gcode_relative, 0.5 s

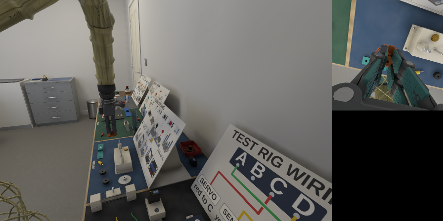R 618 -33 121, 0 -1 -100, -33 -94 1, 11. Camera 357 -850 520, 58 74 -34, 79 -61 1

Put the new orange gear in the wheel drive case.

G91 G1 X-5.4 Y-100.4 Z19.1 A0.4 B-0.1 C-0.1 S6.5
